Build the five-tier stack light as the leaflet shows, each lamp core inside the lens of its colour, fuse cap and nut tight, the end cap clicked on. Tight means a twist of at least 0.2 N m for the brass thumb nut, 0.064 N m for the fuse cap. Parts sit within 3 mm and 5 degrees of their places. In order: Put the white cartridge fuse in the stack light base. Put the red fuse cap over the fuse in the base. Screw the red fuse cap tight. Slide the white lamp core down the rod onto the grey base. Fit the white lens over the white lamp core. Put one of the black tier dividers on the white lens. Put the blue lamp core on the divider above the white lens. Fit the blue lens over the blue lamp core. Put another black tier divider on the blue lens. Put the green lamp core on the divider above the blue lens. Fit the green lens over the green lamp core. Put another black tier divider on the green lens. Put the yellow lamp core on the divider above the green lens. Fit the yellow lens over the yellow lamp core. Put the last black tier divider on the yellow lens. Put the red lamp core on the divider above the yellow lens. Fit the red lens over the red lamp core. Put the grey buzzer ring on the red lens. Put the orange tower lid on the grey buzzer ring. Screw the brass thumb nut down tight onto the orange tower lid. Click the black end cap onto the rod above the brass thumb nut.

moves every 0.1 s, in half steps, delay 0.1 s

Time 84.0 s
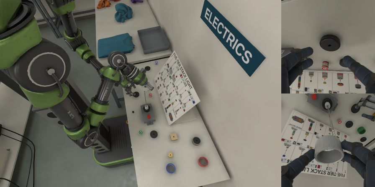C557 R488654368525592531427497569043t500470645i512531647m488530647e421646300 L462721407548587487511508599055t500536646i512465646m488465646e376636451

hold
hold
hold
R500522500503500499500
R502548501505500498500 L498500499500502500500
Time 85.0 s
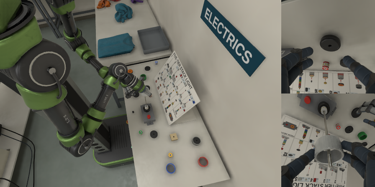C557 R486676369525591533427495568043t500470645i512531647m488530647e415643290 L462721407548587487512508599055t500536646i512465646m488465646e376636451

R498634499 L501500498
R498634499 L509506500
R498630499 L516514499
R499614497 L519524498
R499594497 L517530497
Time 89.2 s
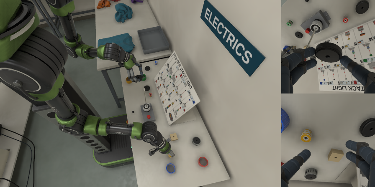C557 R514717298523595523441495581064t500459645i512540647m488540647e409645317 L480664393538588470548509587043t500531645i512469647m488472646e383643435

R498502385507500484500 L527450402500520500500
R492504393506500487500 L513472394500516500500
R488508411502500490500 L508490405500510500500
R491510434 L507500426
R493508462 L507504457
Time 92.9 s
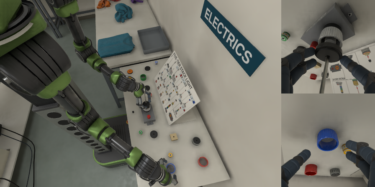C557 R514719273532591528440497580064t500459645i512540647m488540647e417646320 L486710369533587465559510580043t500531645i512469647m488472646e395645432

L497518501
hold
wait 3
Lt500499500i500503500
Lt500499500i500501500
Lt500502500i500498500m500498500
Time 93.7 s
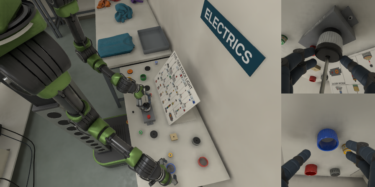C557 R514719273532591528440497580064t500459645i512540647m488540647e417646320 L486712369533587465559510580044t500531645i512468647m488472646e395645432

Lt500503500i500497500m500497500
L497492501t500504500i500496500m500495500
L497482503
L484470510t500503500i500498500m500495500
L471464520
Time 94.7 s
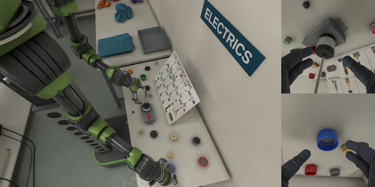C557 R514719273532591528440497580064t500459645i512540647m488540647e417646320 L479705382535588466555510583055t500536645i512464647m488465646e384642439

L508512607500460500500
L512512604503454499500
L516512600503452499500
L519510599503450499500
L521510598502450501500
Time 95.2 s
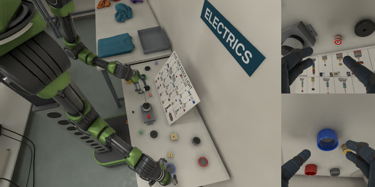C557 R514719273532591528440497580064t500459645i512540647m488540647e417646320 L483707404544588480525510596055t500536645i512464647m488465646e377641435

L525510599502450501500
L527510600502452501500
L529510601502452501500
L529510601502452501500
L530510602504450502500
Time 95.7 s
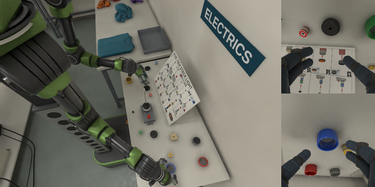C557 R514719273532591528440497580064t500459645i512540647m488540647e417646320 L489710427547588496489510599055t500536645i512464647m488465646e381643425

L530510602504450502500
L530510602502450501500
L532510603502452501500
L532510603502452501500
L534512604502452501500
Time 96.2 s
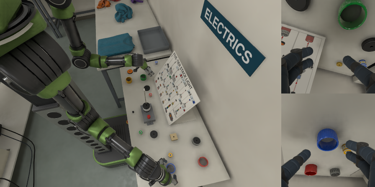C557 R514719273532591528440497580064t500459645i512540647m488540647e417646320 L496712449545588514455509589055t500536645i512464647m488465646e394646420

L534514608502452501500
L534516612501452503500
L535518617501458503500
L533522616502468501500
L524524601502480501500
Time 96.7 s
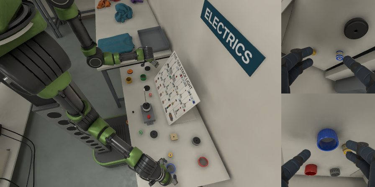C557 R514719273532591528440497580064t500459645i512540647m488540647e417646320 L503717474537589528428508569055t500536645i512464647m488465646e415647423

L515524577500488500500
L508516545
hold
hold
hold
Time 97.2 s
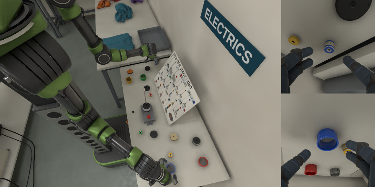C557 R514719273532591528440497580064t500459645i512540647m488540647e417646320 L506720484535589529425508566055t500536645i512464647m488465646e422646426

hold
hold
L502506505t500496501i500505500m500504501
L506512511t500488501i500512500m500512501
L507518514t500488500i500512499m500512500
L508520512t500496499i500503499m500503499
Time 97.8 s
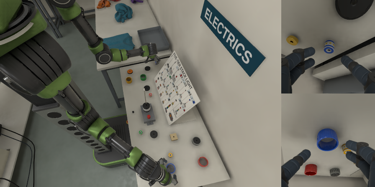C557 R514719273532591528440497580064t500459645i512540647m488540647e417646320 L506721486535589529425508566042t500530646i512470647m488471647e423645427

L507522510t500497500i500503500m500503500
L504524506t500497500i500502500m500502500
L502524505t500492498i500506499m500506499
L501524503t500499500i500501500m500501500
L499524502t500501500i500501500m500501500
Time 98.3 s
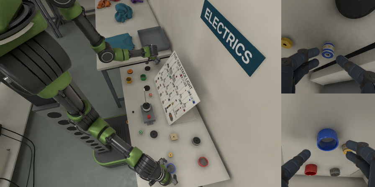C557 R514719273532591528440497580064t500459645i512540647m488540647e417646320 L508727488535589530425508566027t500521644i512477646m488478646e427644429

L498524499
L500516500
hold
hold
hold
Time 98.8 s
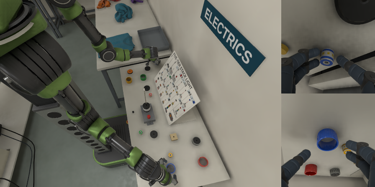C557 R514719273532591528440497580064t500459645i512540647m488540647e417646320 L508731488535589530425508566030t500524645i512477646m488477647e429644429

L498498499500502500500t500496500i500503500m500504500
Li500504500m500505500
Lt500496500i500504500
Lt500496500i500504500m500505500
Lt500496500i500504500m500505500
Lt500496500i500504500m500505500
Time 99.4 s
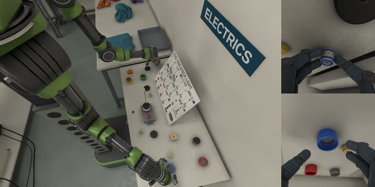C557 R514719273532591528440497580064t500459645i512540647m488540647e417646320 L508731488535589529425508566019t500519645i512482646m488483647e429644429

Lt500501500i500504500m500501500
L498496499t500498499i500501499m500502499
L498478499t500495498i500503499m500504498
L497452497i500501499
L495420487500504500500m500502500
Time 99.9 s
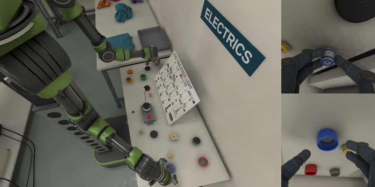C557 R514719273532591528440497580064t500459645i512540647m488540647e417646320 L508729487535589529426508566017t500518645i512483646m488485646e428644429

L493396473500510500500t500496499m500502499
L488384453500520500500i500503499m500503499
L485384436500528500500
L481390421499538502500
L481398412499544502500
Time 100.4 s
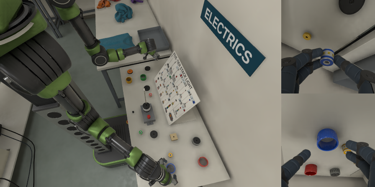C557 R514719273532591528440497580064t500459645i512540647m488540647e417646320 L506704477539589523437508577017t500517645i512483646m488484646e414647423

L479406407499546502500
L479412402500548500500
L478418398500548500500
L477424393497550501500
L476428390497550501500
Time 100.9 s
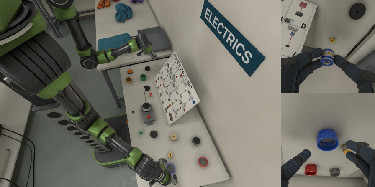C557 R514719273532591528440497580064t500459645i512540647m488540647e417646320 L502685455544589509467507594017t500517645i512483646m488484646e399647419

L476432388499550502500
L477436386499548502500
L476440384499548502500
L474442383497548501500
L477446382497550501500
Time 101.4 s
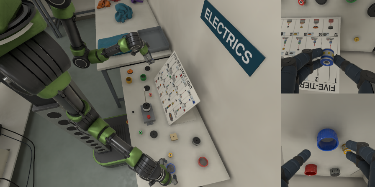C557 R514719273532591528440497580064t500459645i512540647m488540647e417646320 L497671430543590493502507600017t500517645i512483646m488484646e391645422

L476450379499550502500
L476452379499550502500
L475456376499550502500
L476458375499548502500
L475462372499546502500
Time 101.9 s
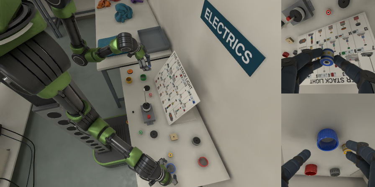C557 R514719273532591528440497580064t500459645i512540647m488540647e417646320 L492662406537591480534507594017t500517645i512483646m488484646e391645426

L476466370497542501500
L476474370497534501500
L476482375499524502500
L478492393499516502500
L483500417
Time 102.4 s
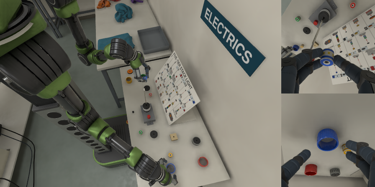C557 R514719273532591528440497580064t500459645i512540647m488540647e417646320 L487656377530591471557507582017t500517645i512483646m488484646e402647425

L489502451
hold
L496500494
hold
hold
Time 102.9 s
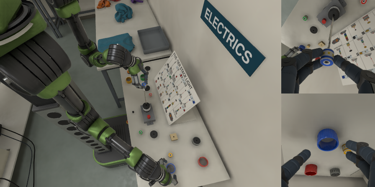C557 R514719273532591528440497580064t500459645i512540647m488540647e417646320 L486656370529591470559508581017t500517645i512483646m488484646e404647423

hold
Rt500502500i500499500m500499500 L498506499
Rt500505500i500496500m500496500 L498512499502500501500
Rt500501500i500499500m500499500 L498516499
Rt500504500i500496500m500496500 L497518501503500499500
Rt500501500i500498500m500498500 L499518502
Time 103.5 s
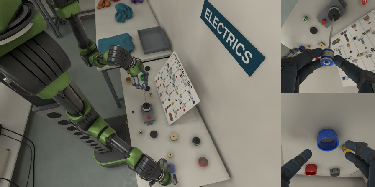C557 R514719273532591528440497580060t500461645i512538647m488538647e417646320 L486658370528591471559507581017t500517645i512483646m488484646e404647424

Rt500504500i500497500m500497500 L497522501
Rt500500501i500499500m500499500 L497530501500500500500
Rt500499500 L497546501
L499572502
Rt500499500 L499598502
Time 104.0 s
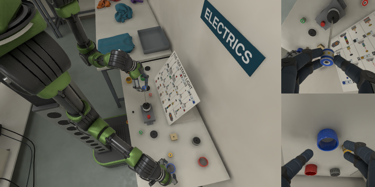C557 R514719273532591528440497580056t500463646i512536647m488536647e417646320 L486665370529591471559507581017t500517645i512483646m488484646e401647427

L497616501
R500500500 L497626501
R505508504 L497628501
R511516509 L497624501
R513526510 L497606501
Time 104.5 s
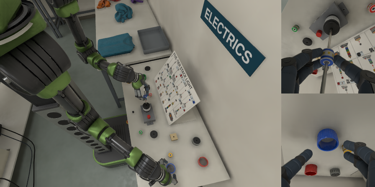C557 R514720273532591528440497580057t500462646i512536647m488536647e418646319 L486691370529591471559507581017t500517645i512483646m488484646e397646431

R511530509 L497586501
R508532506 L497562501
R505534504 L497542501
R501530503 L497526501
R499524502 L500516500
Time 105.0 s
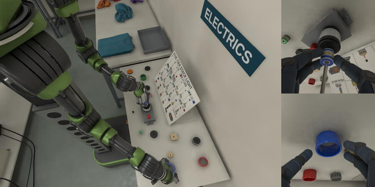C557 R517727275532591528440497580057t500462646i512536647m488536647e420646317 L486707370529591471559507581017t500517645i512483646m488484646e397646431

R499514502 L500508500
hold
hold
hold
Rt500504500i500496500m500496500 Lt500497499m500502499
Rt500505500i500495500m500495500 Lt500499500i500501500m500501500
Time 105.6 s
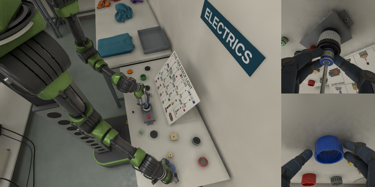C557 R517730275532591528440497580057t500462646i512536647m488536647e421647317 L486709370529591471559507581017t500517645i512483646m488484646e397646430

Rt500505500i500495500m500495500 L497494501t500501500i500499500m500499500
Rt500505500i500495500m500495500 L497486501t500502500i500498500m500498500
Rt500505500i500494500m500495500 L491478505t500504500i500496500m500496500
Rt500506500m500495500 L484472510t500505500i500495500m500495500
Rt500501500i500499500m500499500 L475468517t500512500i500488500m500487500
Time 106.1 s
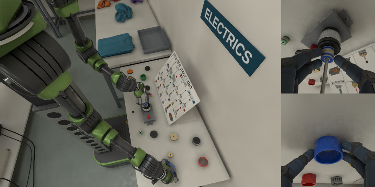C557 R517730275532591528440497580044t500468646i512530647m488530647e421647317 L485706371529591471559507581024t500521645i512479646m488481647e396646432

R497496501t500505499i500497499m500497499 L470466522t500515500i500486500m500484500
R499478502500498500500t500508497i500493498m500494498 L469474530i500488500
R500456504t500511497i500491498m500492498 L475482541
R502424519499494502500 L484498559t500503500
R501402536498492504500t500510498i500491498 L497510573498500499500
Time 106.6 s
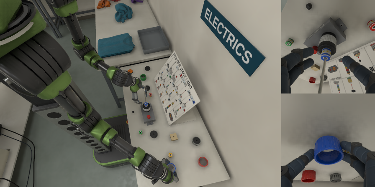C557 R517723276531591528439497579043t500470645i512530647m488529646e419646318 L480701378529591471559507581053t500536645i512465646m488465647e389644437

R500388557498490504500 L511520586499502497500m500499500
R498388572498492504500 L522524596497502497500
R498392582498492505500 L529526601
R497398589496492505500 L533522601497502497500
R495402592498492505500 L536520600
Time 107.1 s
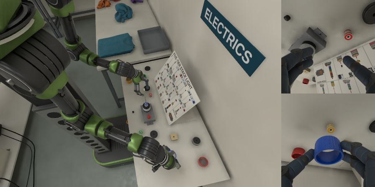C557 R517700291527593527434497575043t500470645i512530647m488529646e410645319 L484706398529590469560508579054t500536645i512465646m488465647e378641432

R493406598498494504500 L538518601500500496500
R491410601498494504500 L537516603500498496500
R488414604498494504500 L536514604500496496500
R485416605 L531514604500494496500
R481418608501494503500 L531512604500492496500
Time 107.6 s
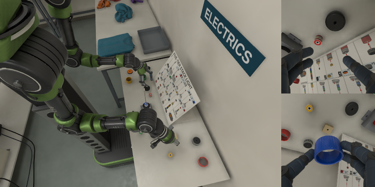C557 R515682310523594526431497573043t500470645i512530647m488529646e405644314 L492709418531589468560508580054t500536645i512465646m488465647e378642421

R479422609 L524512606499490497500
R473424611502494501500 L519510608499488497500
R471428612503494499500 L508510607499484497500
R466430612505494498500 L501512608499482497500
R461436614 L491512606499480497500
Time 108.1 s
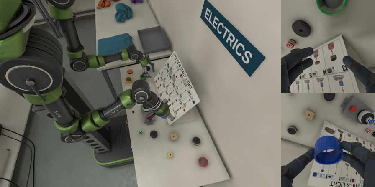C557 R509664337523594527429497570043t500470645i512530647m488529646e410645305 L496712443536588469552509585054t500536645i512465646m488465647e389645413

R453440613505496498500 L482512606499480497500
R444446613505496498500 L471516603501480498500
R435454609505496498500 L463518600501482498500
R422472599505498498500 L457522588501484498500
R414490582 L457524579501488498500
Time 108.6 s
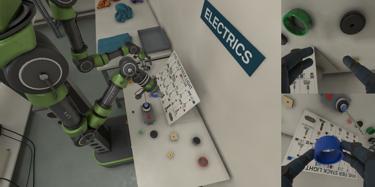C557 R497653360525592530427497569043t500470645i512530647m488529646e419646303 L491716466542587473540509591054t500536645i512465646m488465647e396646411

R422508559503498499500 L465524563
R438516540 L475524546502496501500
R462516520 L486516526
R482510510
R495504502
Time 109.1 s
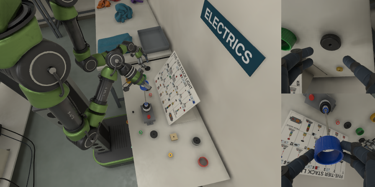C557 R486655369525592531427497568043t500470645i512530647m488529646e420646299 L486721475543587475537508593054t500536645i512465646m488465647e400646412

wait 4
L499500497
hold
hold
hold
R496522498
R496550498503500499500
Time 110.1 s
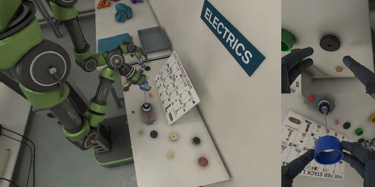C557 R486655369525592532427496568043t500470645i512530647m488529646e420646298 L486721475543587476537508593054t500536645i512465646m488465647e399646412

R498586499
R498612499
R498628499
R496634498 L501500498
R497636497 L506506496
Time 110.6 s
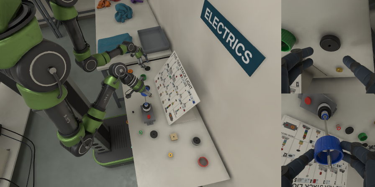C557 R486673369525591532427496568043t500470645i512530647m488529646e416644292 L486721475543587476537508593054t500536645i512465646m488465647e399646412

R497634497 L514514493
R497620497 L517524492
R496600498 L516530494
R498572499 L511534496
R498550499 L508534497
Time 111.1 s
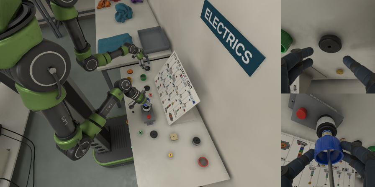C557 R485703369525591532427496568043t500470645i512530647m488529646e415643289 L489725474542587475537508593054t500536645i512465646m488465647e401647414

R498532499 L503530497
R498520499 L501526498
R498510499
hold
hold
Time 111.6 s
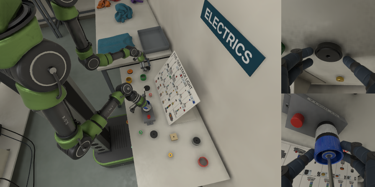C557 R485709369525591533427496568042t500470645i512530647m488529646e415643290 L490731474543587475537508593054t500536645i512465646m488465647e403647416

Lt500501500
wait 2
Rt500505499i500495499m500496499 Lt500495500i500505500m500505500
Rt500499500i500499500m500499500
R498500499498502499500t500498500i500502500m500502500 Lm500505500
Rt500497500i500503500m500503500 Lt500496500i500505500m500505500
R498494499500500500500t500497500i500504500m500504500 Li500503500m500502500
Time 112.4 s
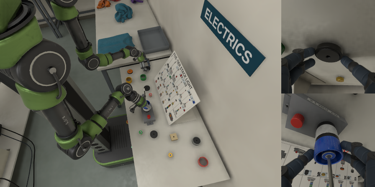C557 R485709369525591532427496568046t500468645i512531647m488530647e415643290 L490731474543587476537508593046t500532645i512468646m488469647e403647416

R498488499t500492500i500508500m500508500 Lt500497500m500502500
R494482495t500492500i500508500m500509500 Lt500497500i500504500m500502500
R490478489m500507500
R483474484
R481470480 Lt500497499i500505499
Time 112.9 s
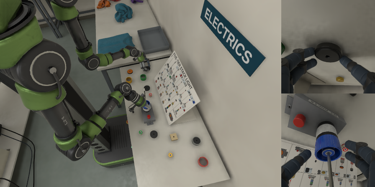C557 R484706368525591532427496568063t500459645i512539647m488539647e415643289 L490731474542587475537508593043t500530645i512468647m488472647e403647416

R478468477 Lm500501499
R475470473500502500500 L501498498
R475476464502506501500 L501478498501502498500
R473484457503514499500 L502452492
R474494451503522499500 L504420477500504500500
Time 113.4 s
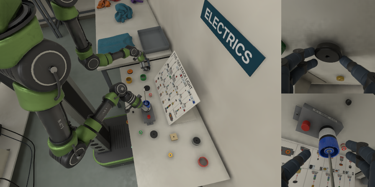C557 R479700361526591532429495571064t500459645i512540647m488540646e411640280 L490728474543587475537508592041t500530645i512469647m488474646e402647415

R477502450501528498500 L509400456500508500500
R480512451501530498500 L514390436500510500500
R483516455503532499500 L516392422500512500500
R487518457503532499500 L518396412500512500500
R488520459502532501500 L520398408498512499500
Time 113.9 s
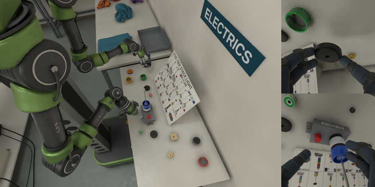C557 R475701352533590528445495583064t500459645i512540647m488540646e410637275 L492708462541587474543507590041t500530645i512469647m488474646e395646410

R488522459500532500500 L520402404497510501500
R488524459500532500500 L520406399497510501500
R490526460501534498500 L519408396498510499500
R489526462503534499500 L518412394498510499500
R490528465503532499500 L516414393498508499500
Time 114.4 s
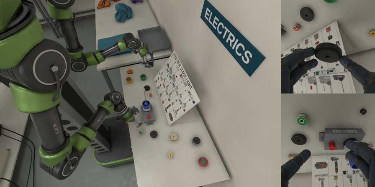C557 R473706343539590520467494594064t500459645i512540647m488540646e410636272 L497687441539587471549507587041t500530645i512469647m488474646e386644412

R488528464501532498500 L515416390497508501500
R490530465501532498500 L513416389497508501500
R490532465501532498500 L512418387497510501500
R491536463501532498500 L508420385
R489538462501528498500 L503422383500508500500
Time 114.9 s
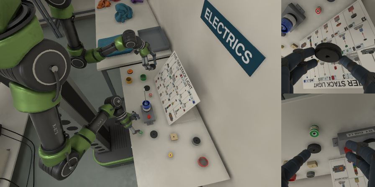C557 R471714334545589510493493599064t500459645i512540647m488540646e409636272 L500667414536587468555508583041t500530645i512469647m488474646e389645421

R489536466500522500500 L495426381500508500500
R488532473 L488432378497508501500
R492522483500506500500 L474444378497508501500
L461458379
L445482385
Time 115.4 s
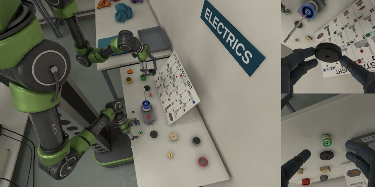C557 R469720328546589505503492600064t500459645i512540647m488540646e408636272 L497654391535587466558508581041t500530645i512469647m488474646e398646424

L437506397
L447520414
L463524432
L482516459
hold
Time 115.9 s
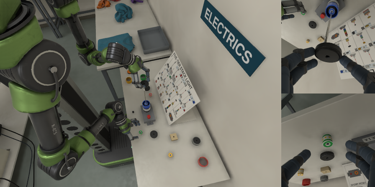C557 R469720328546589505503492600064t500459645i512540647m488540646e408636272 L487655371535587466559508581041t500530645i512469647m488474646e401647426

L498504495499502502500
hold
hold
hold
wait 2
L499500502
